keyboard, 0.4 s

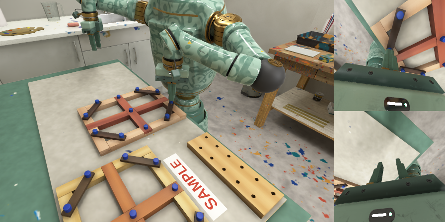R -339 314 940, -1 100 0, 18 0 98, 36. L 23 387 605, 0 100 0, -99 0 15, 0. Base. Camera 454, 1 60 80, 100 -1 0

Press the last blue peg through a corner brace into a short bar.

L> a1 f15
